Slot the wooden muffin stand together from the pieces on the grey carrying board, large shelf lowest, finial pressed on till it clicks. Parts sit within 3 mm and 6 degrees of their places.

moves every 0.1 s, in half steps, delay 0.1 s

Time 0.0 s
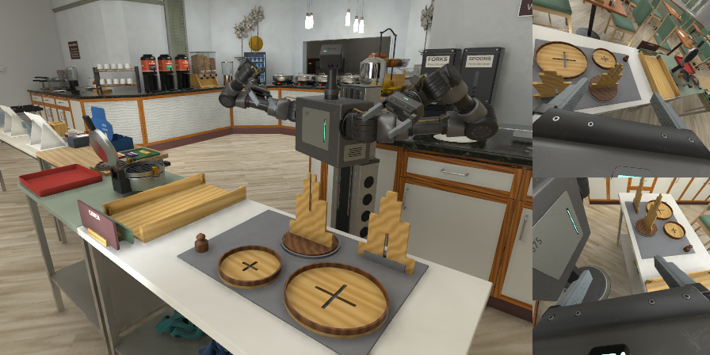C520 R501552620543562434434471431110e451548712 L581552496417550477460473588110e684557535

hold
R500496500 L500496500
R500488500e500488500 L500488500e500488500
R500476500e500476500 L500476500e500476500
R500464500e500464500 L500464500e500464500
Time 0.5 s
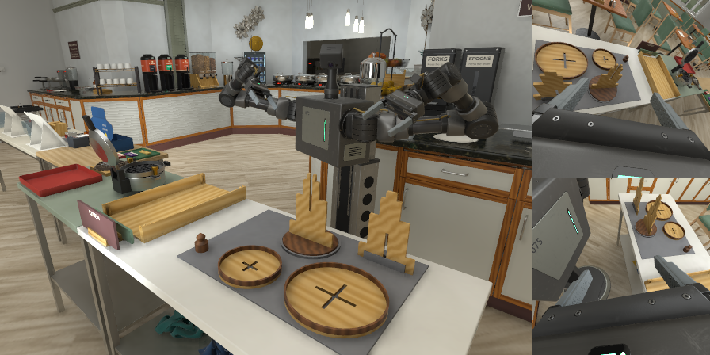C520 R501550620543562434434471431110e451547712 L581550496417550477460473588110e684556535

R500454500e500456500 L501454502e500456500
R500446500e501450498 L501446502e500450500
R501452502e499456498 L500452500e500454500
R500458500e500458500 L500458500e500458500
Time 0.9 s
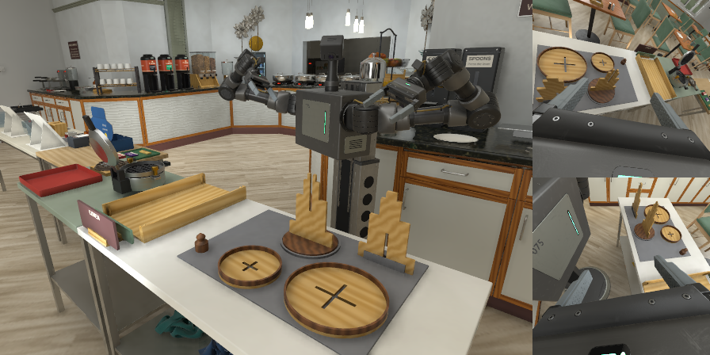C520 R501540620543562434434471431110e451538712 L581540496417550478460473588110e684547535

R500458500e500458500 L500458500e500458500
R500456500e500456500 L500456500e500458500
R500458500e500458500 L500458500e500458500
R500458500e500458500 L500458500e500458500
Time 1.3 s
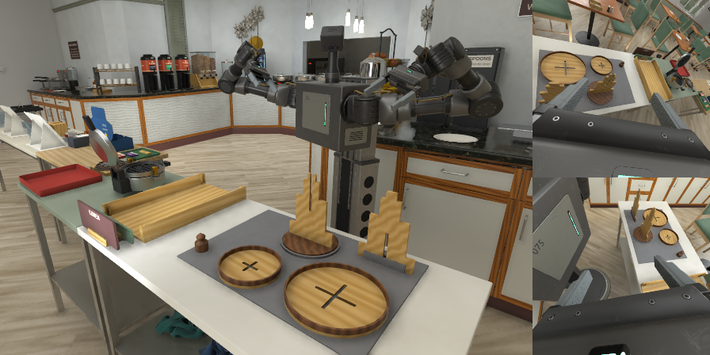C520 R501531620543562434434471431110e451530712 L581531496417550477460473588110e684538535

R500462500e501460502 L500462500e500460500
R500456500e500456500 L500456500e500456500
R501456502e500456500 L500454500e500456500
R501456502e500458500 L500456500e499456498
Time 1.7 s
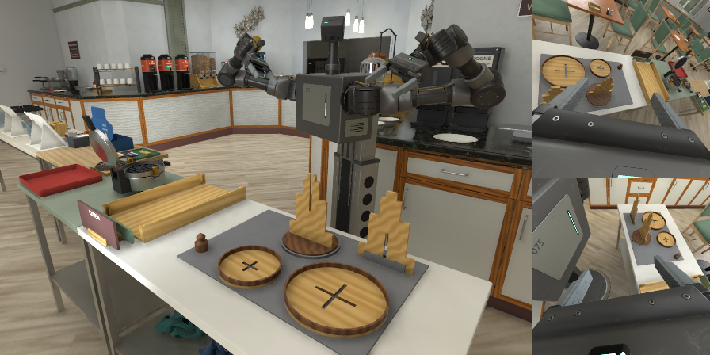C520 R501523620543562434434471431110e451521712 L581523496417550477460473588110e684529535

R500458500e500458500 L500458500e500458500
R500456500e500456500 L500456500e500456500
R500456500e500456500 L500456500e500456500
R500458500e500458500 L500458500e500458500
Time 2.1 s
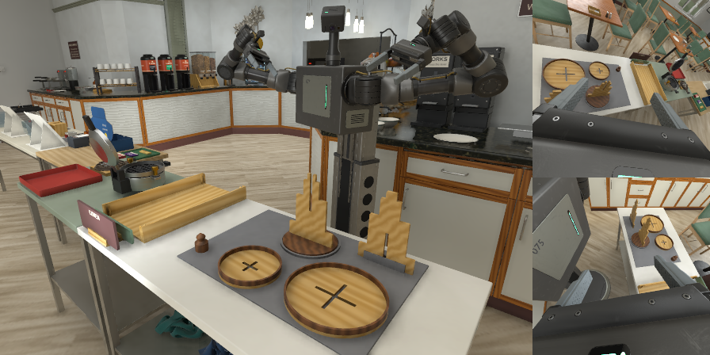C520 R501514620543562434434471431110e451512712 L581514496417550477460473588110e684520535

R500466500e501462502 L500466500e500464500
R500476500e499472502 L500476500e502474499
hold
hold
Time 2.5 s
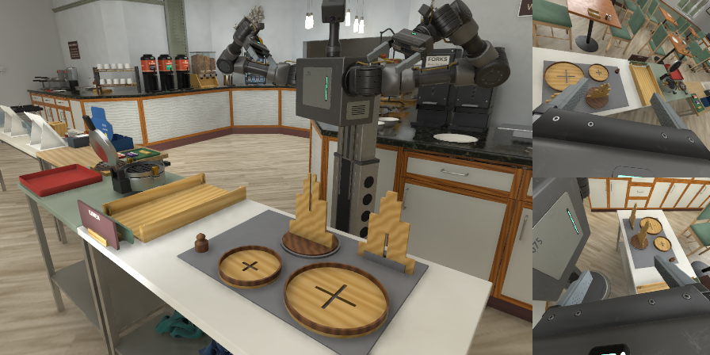C520 R501507620543562434434471431110e451504712 L581507496417550477460473588110e684513535

hold
hold
hold
B500500501
B504500509
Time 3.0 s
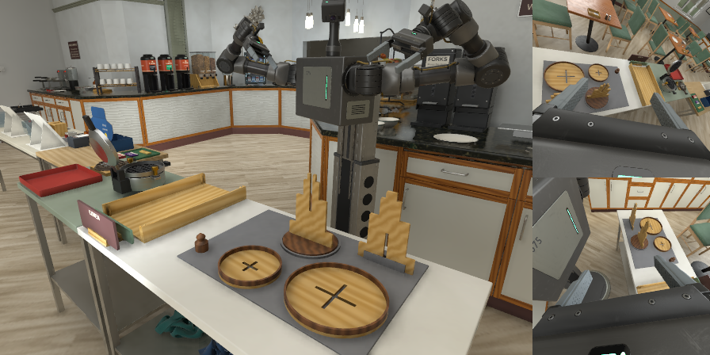C520 R501507620543562434434471431110e451504712 L581507496417550477460473588110e684512535

B512500526
L498500499 B520501544
R494502491 L495502495 B525501555
L497502495 B527501558
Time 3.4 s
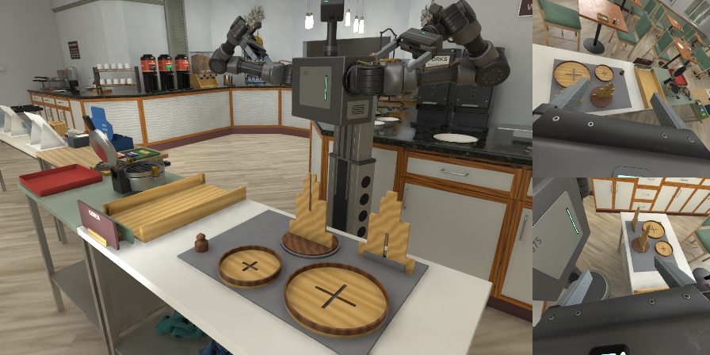C520 R498507610549561438441471425110e441504700 L589507494419550470452473584110e687512540

B525501555
B520501544
B512500526
L502498504
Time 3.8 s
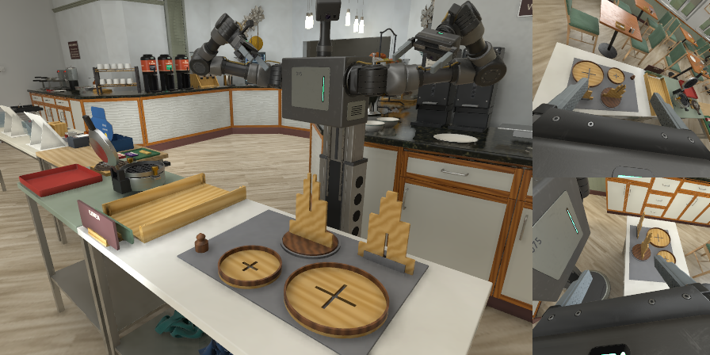C520 R494508591558562446453471417110e424504671 L601508490424550458440473576110e692512553

R502498508
hold
hold
hold
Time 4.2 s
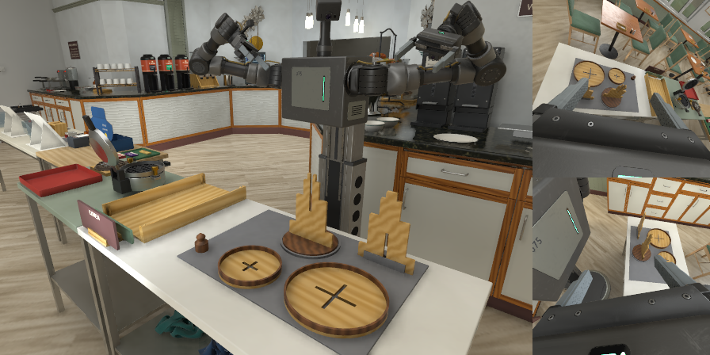C520 R494507592558562446453471417110e423504668 L602507491425550458440473575110e692512554

hold
hold
R500498502 L500498502
hold
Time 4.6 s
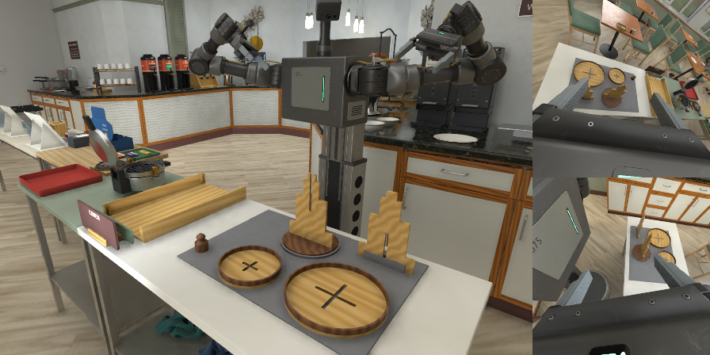C520 R494507591558562446453471417110e423504668 L602507490425550458440473575110e692512554

hold
hold
L498502498502500500500
L496508494506498504500
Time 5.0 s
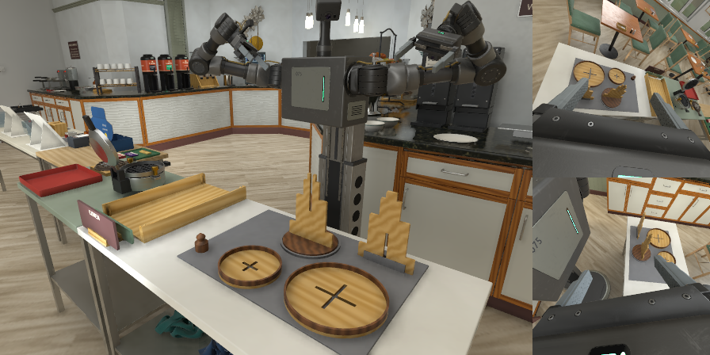C520 R494507591558562446453471417110e423504668 L602507490425550458440473575110e692512554

L491516486514498507500
L485526479522496509500e496516460
L477538471531494511500e491520444
L466550466537492512500e489526434
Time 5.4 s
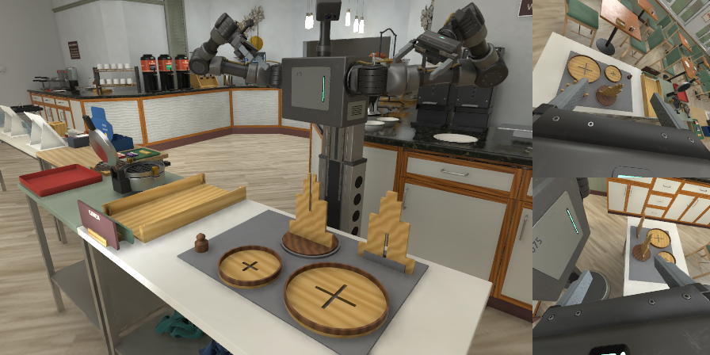C520 R494507591558562446453471417110e423504668 L599511487423551463440461570110e692514549

L458558464545490514500e481528427
L448568464551490512500e476530415
L436578467556488507500e464526406
L426588469560486501500e455522396
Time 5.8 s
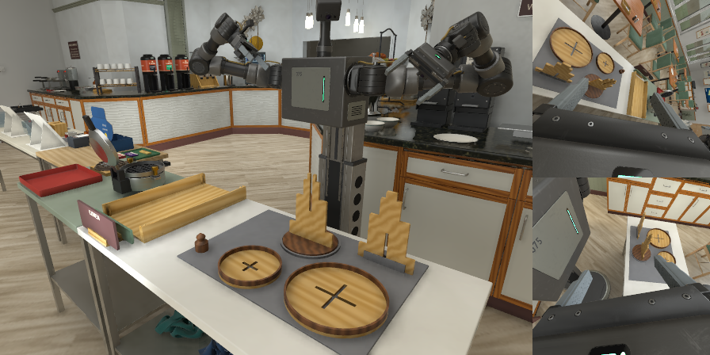C520 R494507591558562446453471417110e423504668 L590524480420554475441436549110e688520534

L421598478562486493500e443518393
L417602486561484487500e433514393
L416606494559482479500e423504393
L420608502557480471500e413494396
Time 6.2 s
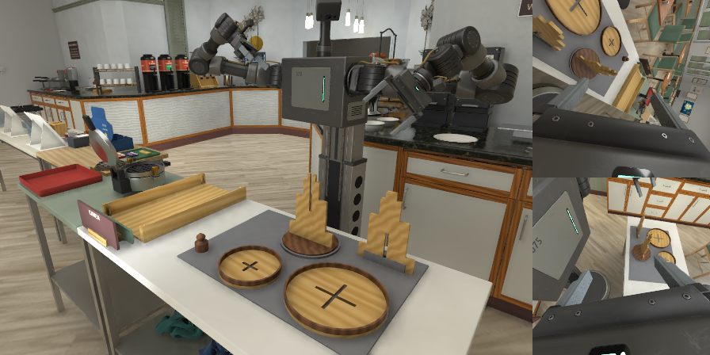C520 R494507591557562446453471417110e423504668 L573545476425566494434426509110e677524512

L430608509548478464500e407488402
L440606511542474458500
L456600510534472452500
Re500500502 L474592505524470449500e395462431
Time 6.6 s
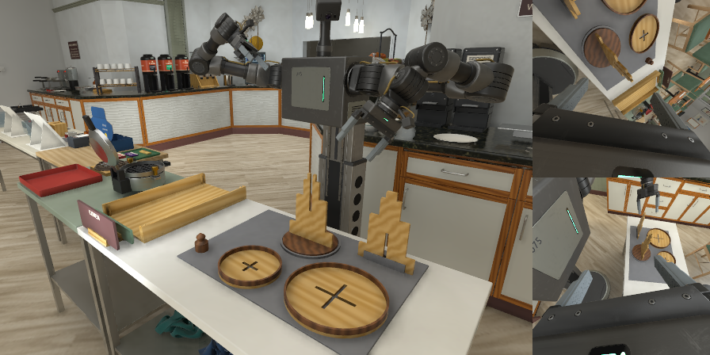C520 R494507591557562446453471417110e423504668 L559567477445583509418448474110e658521492

L490582498511470445500e393454441
L507566486501468446500e398444455
L521556481496466448500e402446467
L531538469486466453500e411442478
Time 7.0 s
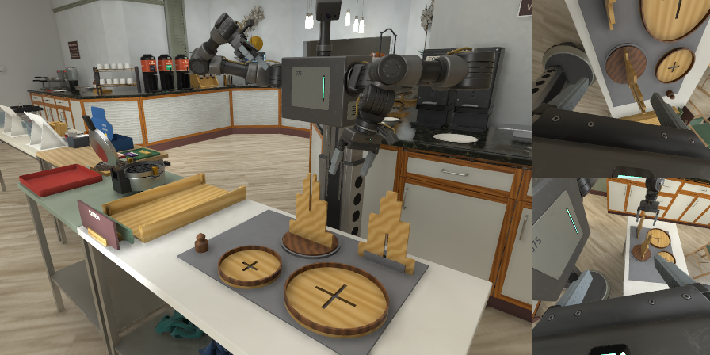C520 R494507591558562446453471417110e423503668 L558584476477597507414483452110e636513479

L536524462480470457500e417442486
L538510458478472461500e426446491
L538500458476474467500e434458495
L534492460477478473500e446460501
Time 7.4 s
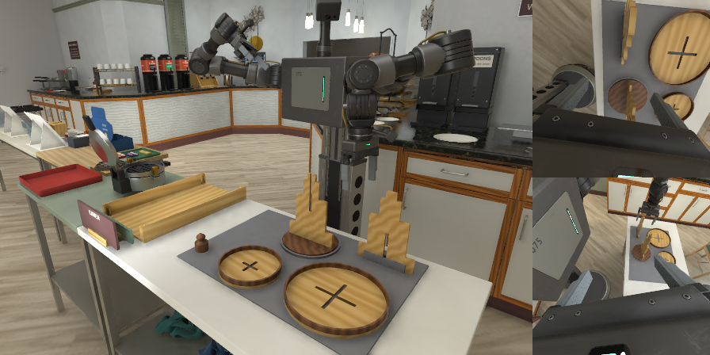C520 R494507591558562446453471417110e423503668 L565588467507599492424500435110e619501476

L530490465479482479500e456462504
L525488471481486485500e466472504
L517488479487490489500e476480503
L509492488494496492500
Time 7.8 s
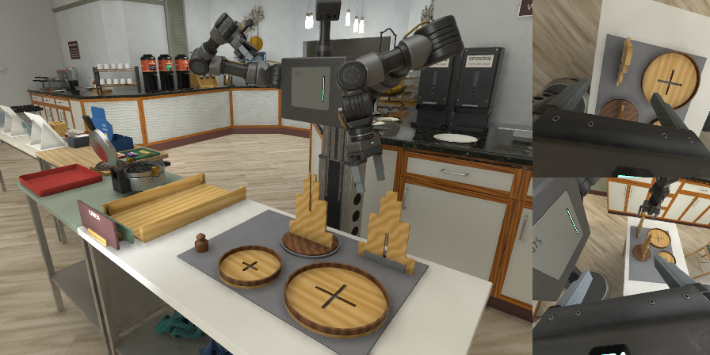C520 R494507591558562446453471417110e423503668 L571586461522595480433500426110e610494477

hold
L502500500498500500500
hold
hold
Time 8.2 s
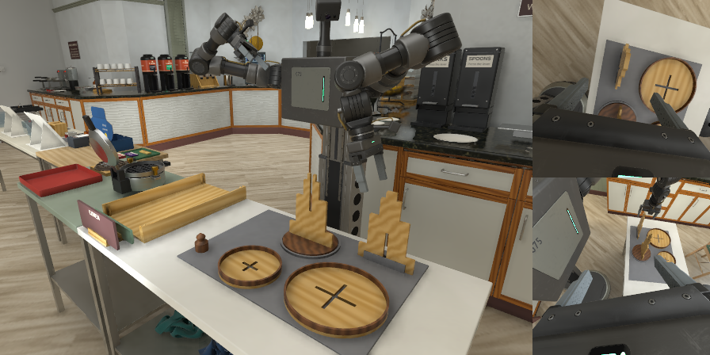C520 R494507591558562446453471417110e423503668 L572585459525594478434500425110e608493477

L500502500500500500487
L502512498
L506526494500500500460
L512544489
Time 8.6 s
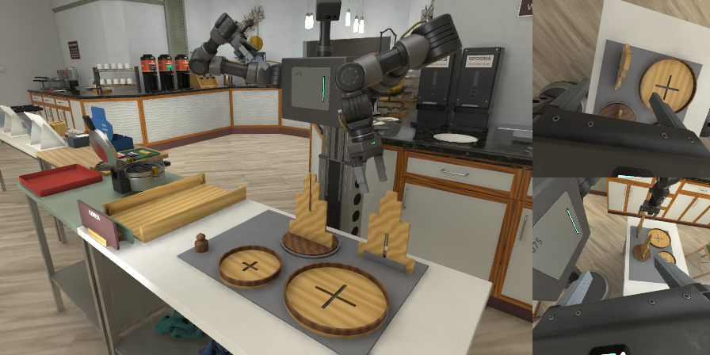C520 R494507591558562446453471417110e423503668 L572587459525594478434500425099e608493477

L515558487500500500460
L517564485500500500466
L519566485500500500467
L515554487
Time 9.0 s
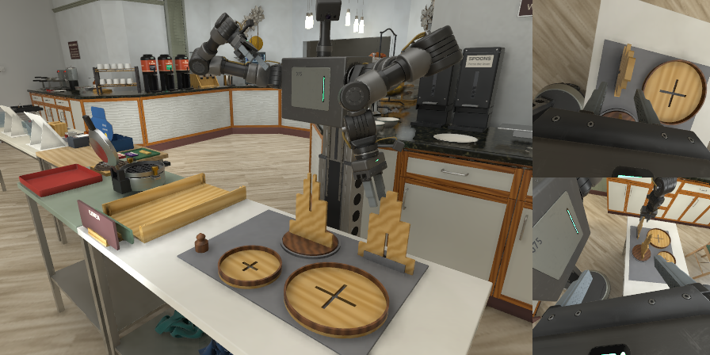C520 R494507591558562446453471417110e423503668 L576599456525594478434500425041e608500475

L512544491500500500494e510536494
L506528494
L506516496
L502506498
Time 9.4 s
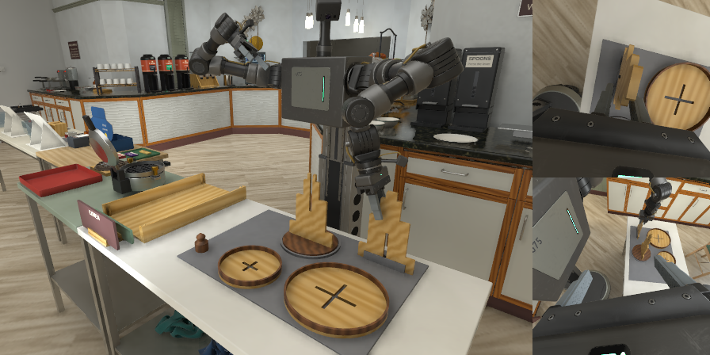C520 R494507591558562446453471417110e423503668 L578607454525594479434500425028e609507473

hold
hold
L500498500500500500472
hold
L500500500
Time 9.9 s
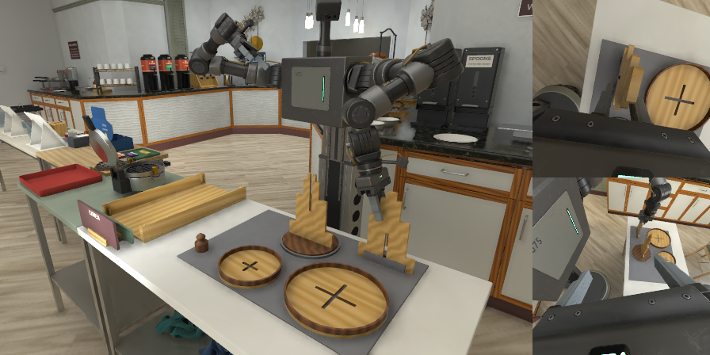C520 R494507591558562446453471417110e423503668 L578608454525594478434500425028e609508473

hold
hold
hold
L500498502
L500490502
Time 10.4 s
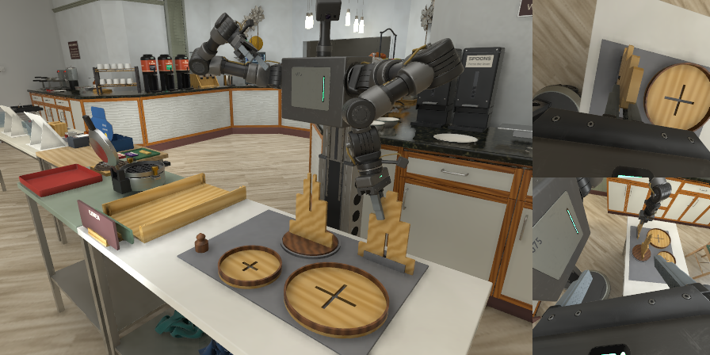C520 R494507591558562446453471417110e423503668 L578608454525594478434500425008e609508473

L500476500
L500460500
L500450500
L500456500
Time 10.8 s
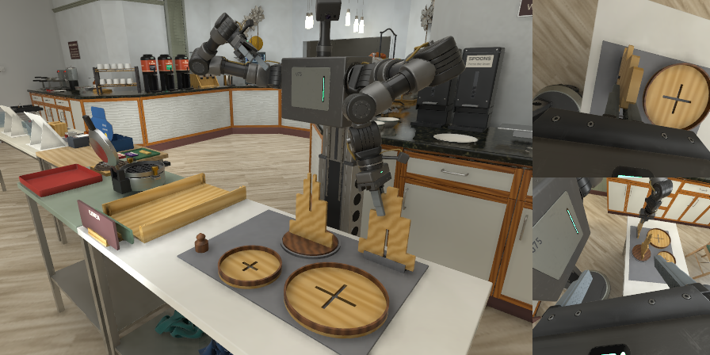C520 R494507591558562446453471417110e423503668 L578604454525594479434500425008e611506474

L500468500
L500484500
L500494500
hold
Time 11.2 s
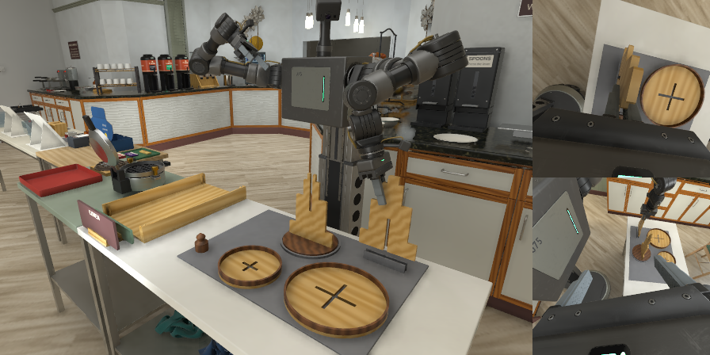C520 R494507591558562446453471417110e423503668 L578597454525594478434500425008e613503475

hold
L496490504500506500500
L490482508500512500500
L481468515500522500500
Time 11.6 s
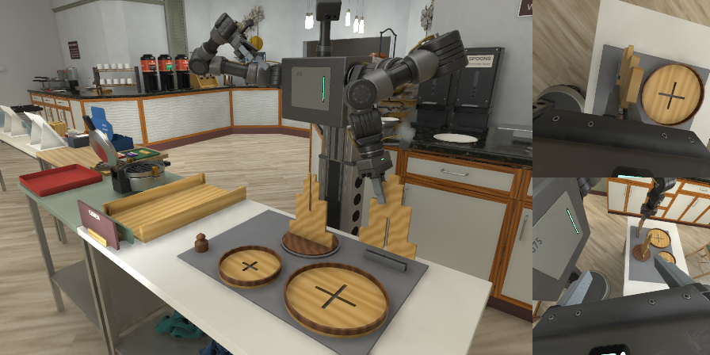C520 R494507591558562446453471417110e423503668 L577595455524594478432500427008e613502475

L473456519500532500500
L467446522500538500500
L467444524500540500500e498462510
L467444524500540500500e499458512
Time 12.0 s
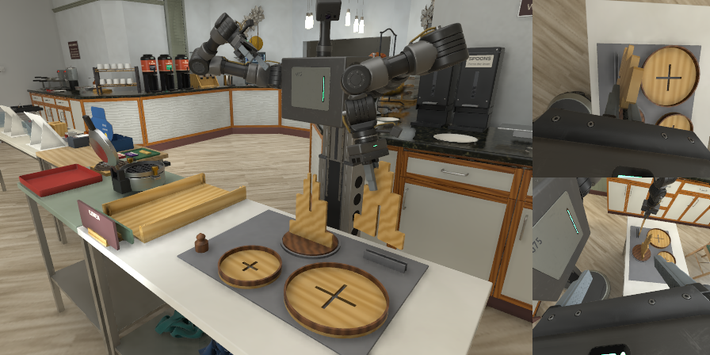C520 R494507591558562446453471417110e423503668 L572586459518595473417500444008e613498476

L467444524500540500500e499458514
L467444526500538500500e497450518
L467444526500538500500e497448520
L465442526500540500500
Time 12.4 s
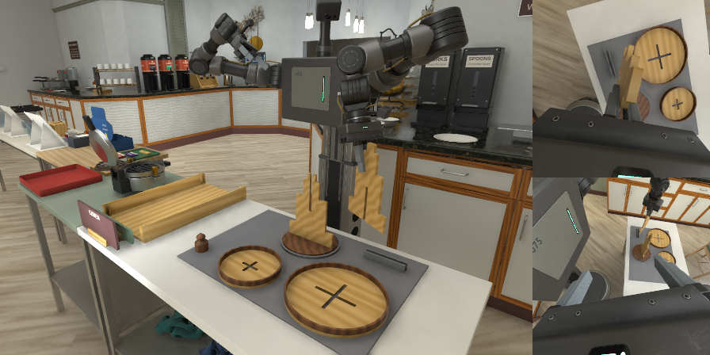C520 R494507591558562446453471417110e423504668 L565575464510594469405500470008e613489479

L465444524500540500500
L465444524500540500500
L467446524500540500500
L467446526500538500500
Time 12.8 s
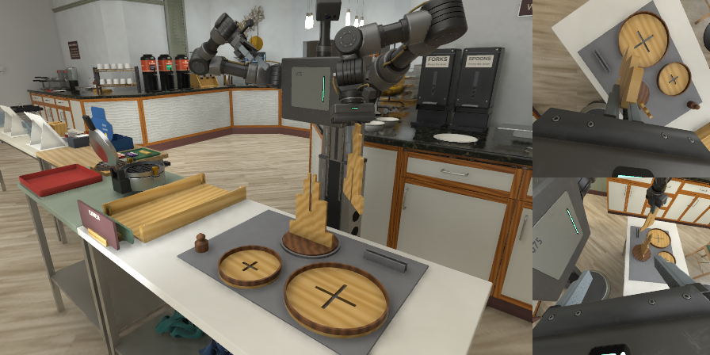C520 R494507591558562446453471417110e423503668 L558563469501594467400500498008e614481482

L465444528500538500500
L465444528500540500500e505468518
L465444528500540500500e505468518
L463450528500540500500e503474516
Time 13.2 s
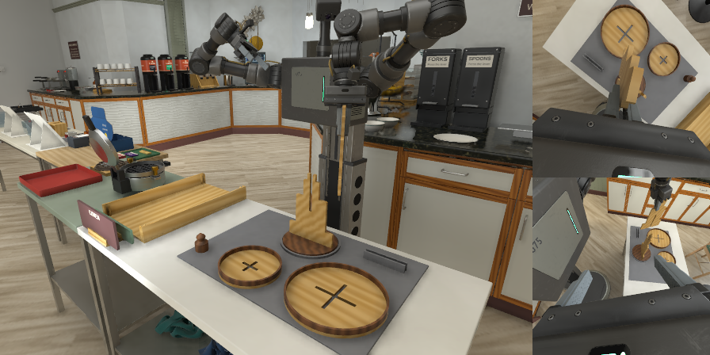C520 R494507591558562446453471417110e423503668 L551552474492594468404500527008e614475485

L461460530500540500500e497480512
L456476534500540500500e486484509
L452490538500538502500e478488503
L456500536500532502500e476492501
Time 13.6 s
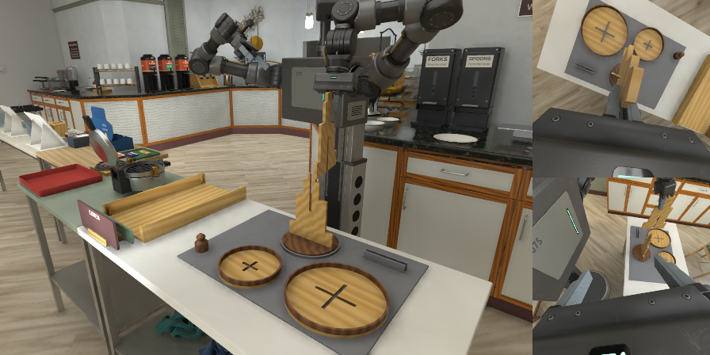C520 R494507591558562446453471417110e423503668 L542545481483595472415500553008e613471488

L465504530500524500500
L479506519500516500500
L490504508
hold
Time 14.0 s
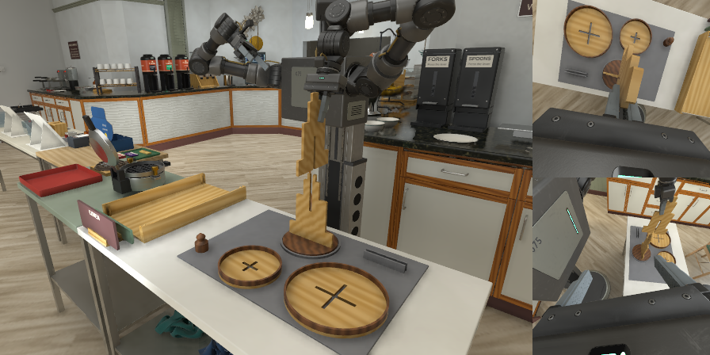C520 R494507591558562446453471417110e423503668 L536546486479594475425500566008e608469488

hold
hold
hold
L500502500
L500508500
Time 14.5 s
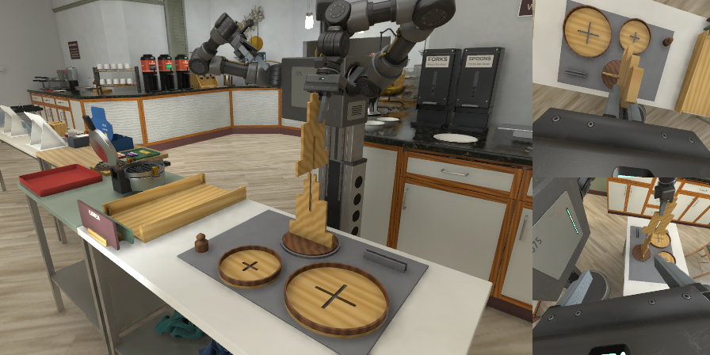C520 R494507591558562446453471417110e423503668 L536546486479594475425500566008e608470488

L502518500
L502528500
L502544500
L500558500
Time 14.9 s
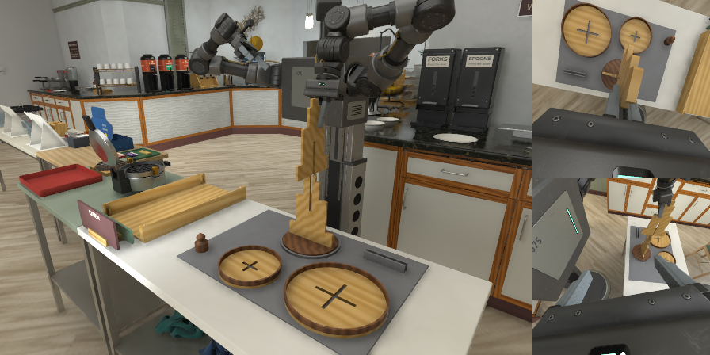C520 R494507591558562446453471417110e423503668 L536551486479594475425500566008e607471487

L500572500
L500580500e481538477
L502582500e479540479
L500574502e479540479
